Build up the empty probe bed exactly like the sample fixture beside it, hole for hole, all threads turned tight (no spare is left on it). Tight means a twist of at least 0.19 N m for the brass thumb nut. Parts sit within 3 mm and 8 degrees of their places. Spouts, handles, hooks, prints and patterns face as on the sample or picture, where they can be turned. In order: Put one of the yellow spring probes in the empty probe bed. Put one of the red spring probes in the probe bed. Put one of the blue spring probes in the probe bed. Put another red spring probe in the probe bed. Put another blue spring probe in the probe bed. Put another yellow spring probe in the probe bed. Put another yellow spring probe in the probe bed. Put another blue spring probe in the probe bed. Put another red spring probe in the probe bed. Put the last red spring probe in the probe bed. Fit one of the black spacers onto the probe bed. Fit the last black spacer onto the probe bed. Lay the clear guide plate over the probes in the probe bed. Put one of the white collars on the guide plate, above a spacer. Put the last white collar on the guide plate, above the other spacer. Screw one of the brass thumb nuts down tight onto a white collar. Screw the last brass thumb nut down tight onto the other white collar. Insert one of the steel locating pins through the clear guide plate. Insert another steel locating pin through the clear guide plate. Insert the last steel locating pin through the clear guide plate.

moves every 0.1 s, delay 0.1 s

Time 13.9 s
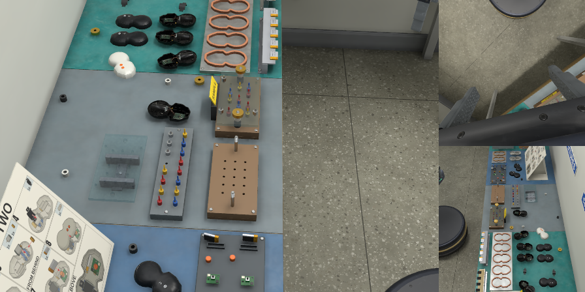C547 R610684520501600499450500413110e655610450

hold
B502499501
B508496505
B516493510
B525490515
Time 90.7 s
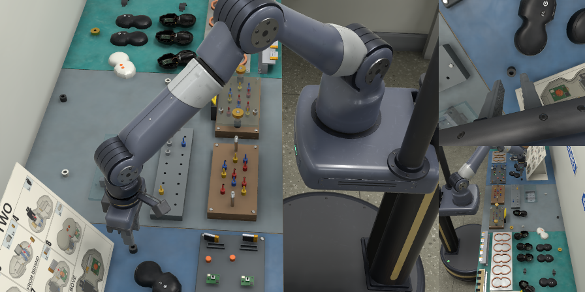C547 R454757428500600500481500402027e512646464

R500516500
R501510501
R501506501
hold
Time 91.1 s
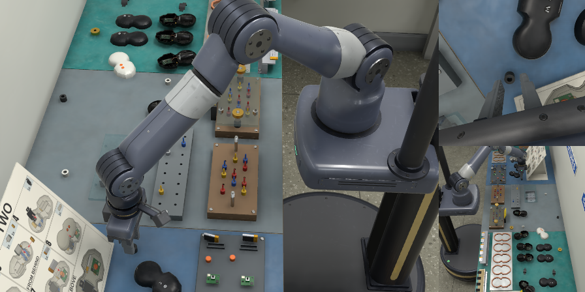C547 R453763427500600500481500402027e509650462

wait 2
R501499501
hold
R500502503
R499506504
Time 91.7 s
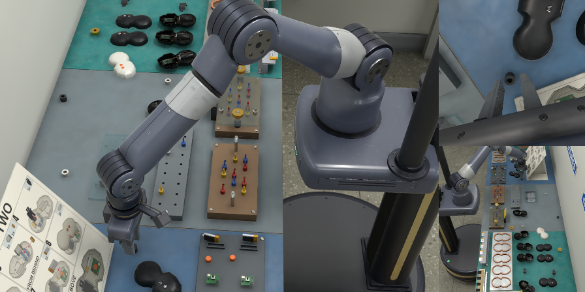C547 R453764428500600500481500402027e509651462

R500509504
R500510502
R501509501
R501507501
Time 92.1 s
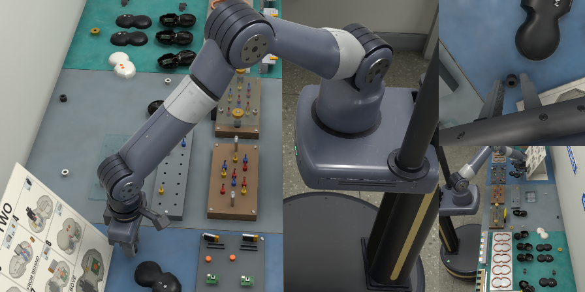C547 R453768429500600500481500402027e508653462

R501503501
hold
hold
R501499501500500500473
hold
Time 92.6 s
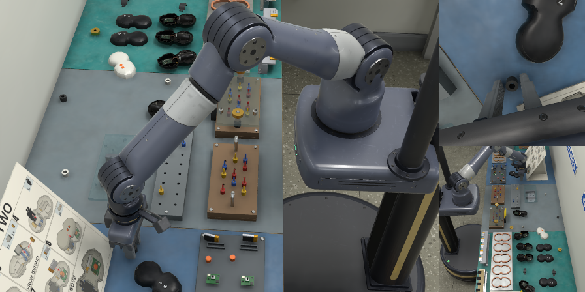C547 R453770429500600500481500402027e507654461

hold
hold
hold
hold
R500496500
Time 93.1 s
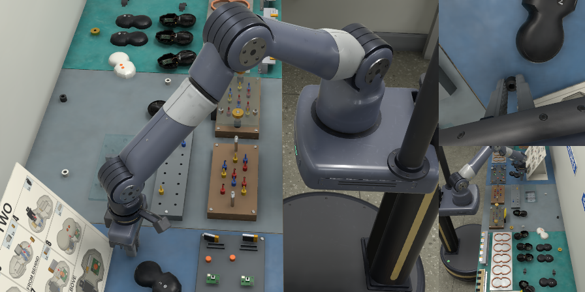C547 R453770429500600500481500402016e507654461

R500490500
R501481501
R502471501
R506463504
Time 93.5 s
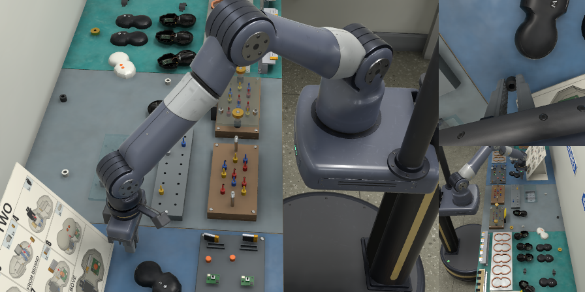C547 R453764429500600500481500402016e508652462

R515456507500499500500
R527460513500498500500
R540474519500497500500
R548488522500497500500
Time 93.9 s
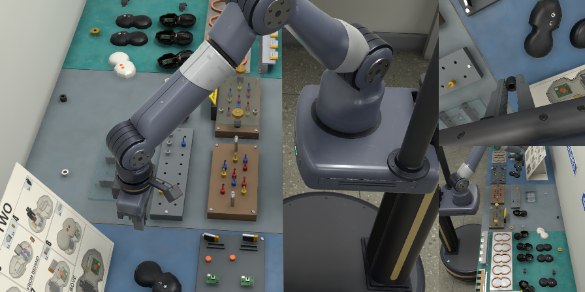C547 R461748432499600500483500402016e517639467

R550496523501497499500
R549499523501497499500
R549499523500497500500
R546499522500497500500
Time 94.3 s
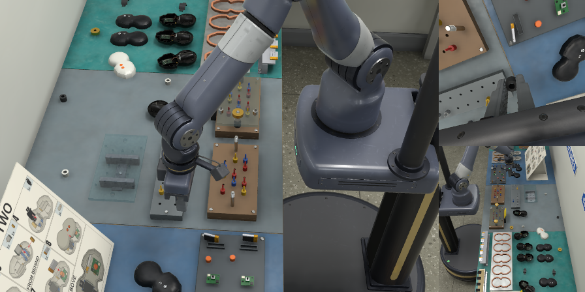C547 R482746442500600500487500401016e529626473

R542499520500497500500
R535500517500497499500
R530500515500498499500
R524502512500498500500
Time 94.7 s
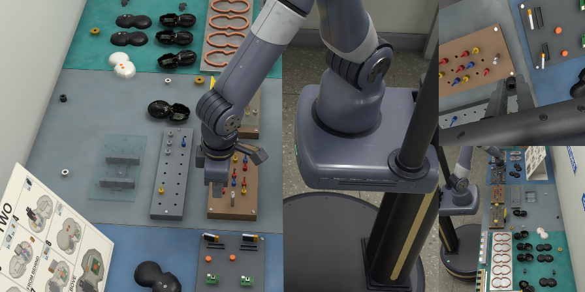C547 R500746450500600500492500400016e539619478

R518506509
R511508505
R505507503
R501504502
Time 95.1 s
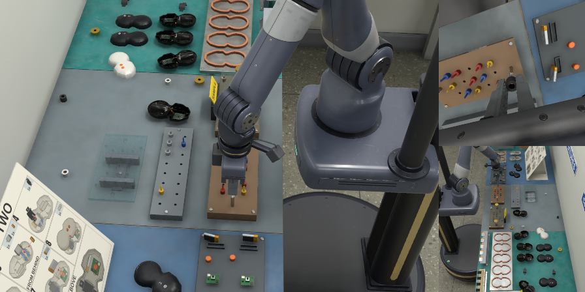C547 R506748453499600500493500400016e542617479

hold
hold
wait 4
R500501501
R499503501
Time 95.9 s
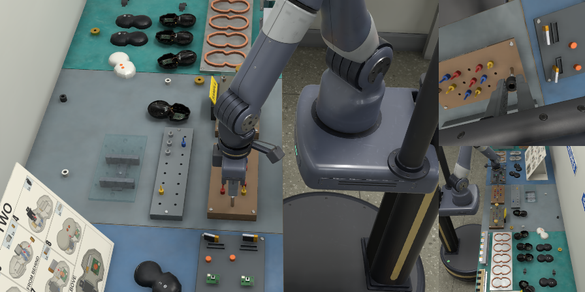C547 R506750453499600500493500400016e542618479

R499505501
R500507500
R501508500
R501509500
